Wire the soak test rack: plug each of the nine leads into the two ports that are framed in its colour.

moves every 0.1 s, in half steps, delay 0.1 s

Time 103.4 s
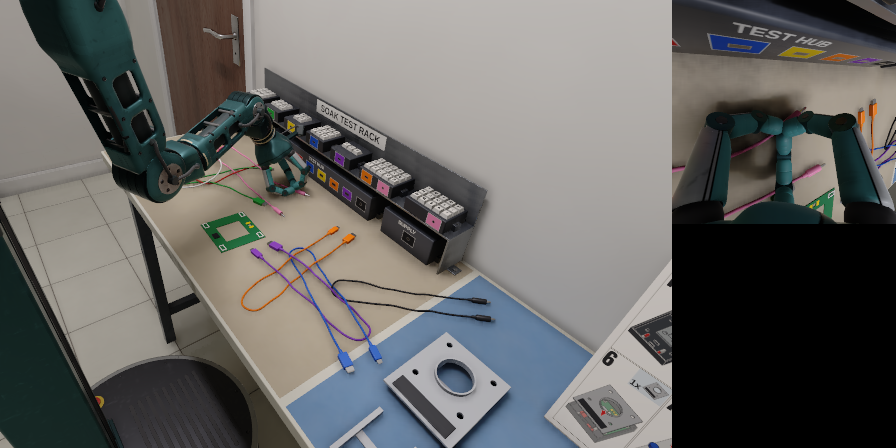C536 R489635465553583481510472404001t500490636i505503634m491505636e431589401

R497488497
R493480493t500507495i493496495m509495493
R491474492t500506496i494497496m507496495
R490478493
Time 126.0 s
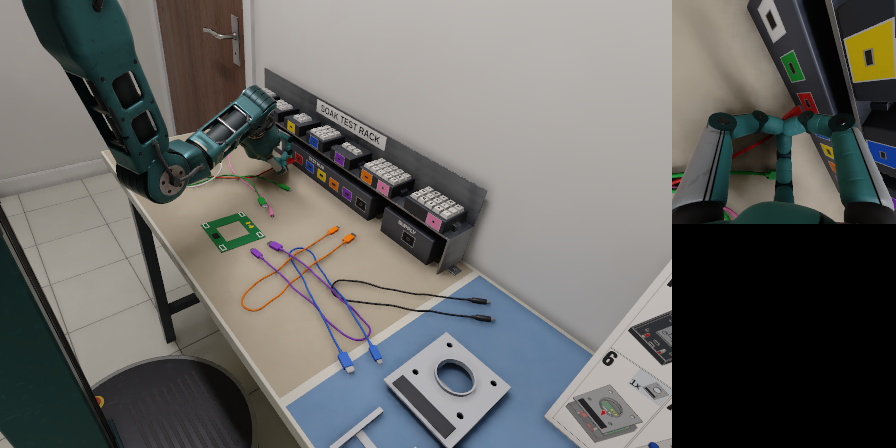C536 R479628488547576544587468462000t500491637i506503636m491505637e432588401

R509500505
R506498506
R504498504
R503500503
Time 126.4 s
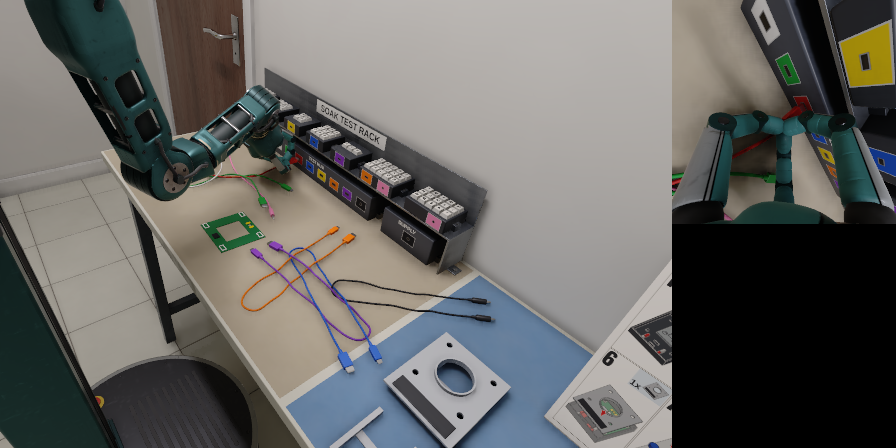C536 R481628489547576544587468462000t500491637i506503636m491505637e433588402

R503500503
Ri492495494m509495493
Rt500508494i491495493m510494492
Rt500509493i490494492m511493491
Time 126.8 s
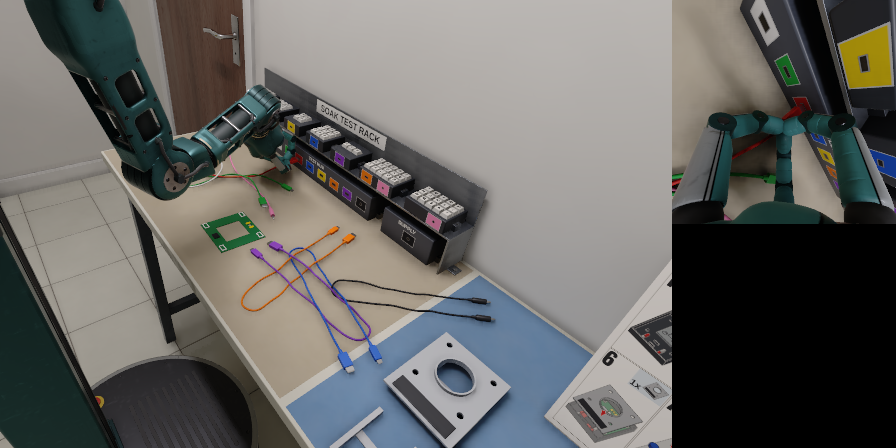C536 R481628489547576544587468463000t500491637i506503636m491505637e434588402

R507500504
R511498508
R514498511
R519498515
R520498517
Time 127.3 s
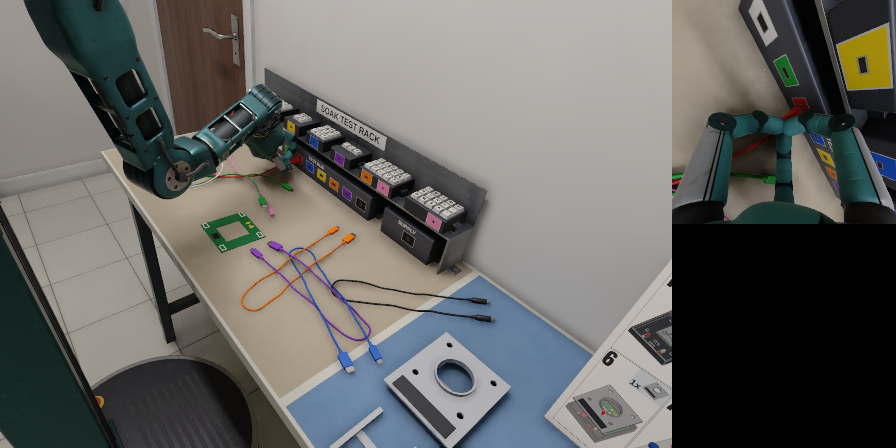C536 R482628490547576544587468463000t500491637i505503636m491505637e434588403

R524496518
R527496521
R524498518
R524496518
